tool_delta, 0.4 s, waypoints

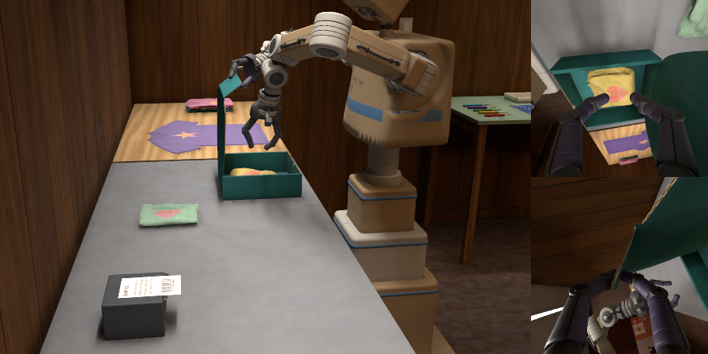R -101 291 1856, -50 18 -85, 29 96 4, 0, tips 0 -8 147, 0 7 145. L -15 459 1686, -17 94 29, -98 -14 -13, 30, tips 0 23 146, 0 -23 146. Base. Camera 628, 0 32 95, 100 0 0

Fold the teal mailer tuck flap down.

R503520502511501484501t500515493i500491496 L500500500500500500501t500500500i500500500
